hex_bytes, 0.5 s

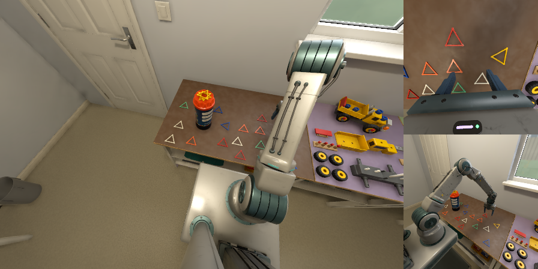R 475 666 482, 0 100 -1, 99 0 -17, 73. Base. Camera 1538, 0 87 48, 100 0 0

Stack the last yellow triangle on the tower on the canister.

856C65B7E7F17F9881558800800800
